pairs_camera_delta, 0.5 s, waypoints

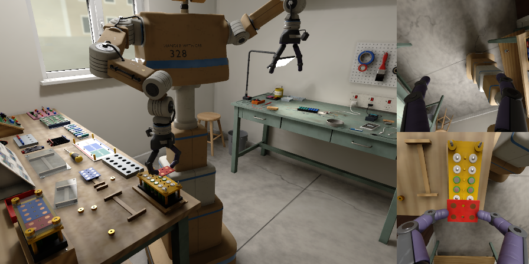R -118 136 874, 0 93 37, 72 -26 65, 50, tips 0 -34 133, 0 33 134. L 356 -256 1006, 0 93 37, -91 15 -38, 126, tips 0 75 146, 0 -74 147. Base. Camera 1371, 0 -93 -36

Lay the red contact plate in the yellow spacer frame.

R: position x=+5 y=+41 z=+14 rotation rx=-0.2 ry=+0.0 rz=-0.1 grip=-15 thumb thumb_x=+0 thumb_y=+7 thumb_z=-2 index index_x=+0 index_y=-10 index_z=-4 | L: position x=+0 y=+0 z=+0 rotation rx=+0.0 ry=+0.1 rz=+0.1 | base forward=+0 left=+0 turn_left=+0.1
